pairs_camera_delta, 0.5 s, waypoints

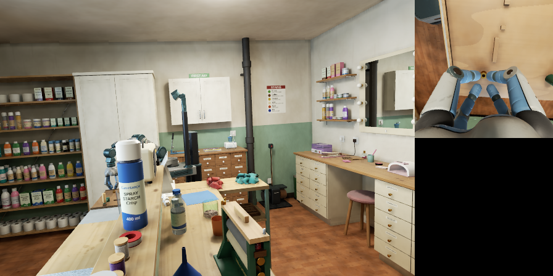R -715 372 1806, 6 99 11, -52 12 -84, 25, tips 0 -22 157, 21 0 156, 0 22 156, -20 0 156. Base. Camera 564, -6 -99 -10

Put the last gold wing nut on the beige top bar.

position x=+1 y=+24 z=+3 rotation rx=-0.2 ry=+0.1 rz=+0.0 grip=+2 thumb thumb_x=+0 thumb_y=-1 thumb_z=+0 index index_x=+3 index_y=+0 index_z=+1 middle middle_x=+0 middle_y=+2 middle_z=+1 ring ring_x=-3 ring_y=+0 ring_z=+1 | base forward=+0 left=+0 turn_left=+0.0
